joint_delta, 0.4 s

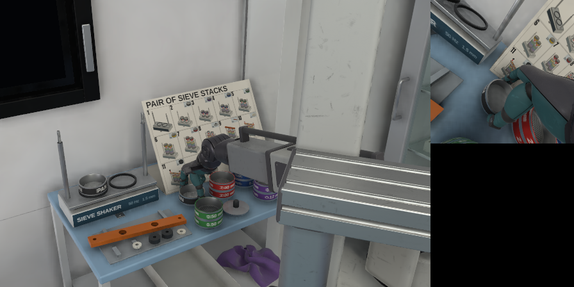R joints -52 76 144 -1 -39 2, 482 573 26, 0 0 -100, 63 77 0, 79, tips 15 1 123, 23 95 122, 6 95 123, -8 31 76, -18 32 68. Torso joints 679. Base. Camera -677 154 814, 86 26 -45, 30 -96 2

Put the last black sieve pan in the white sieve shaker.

R493525494494476510482t501521498i500486502m500487499r500499495l502498494 B500500500
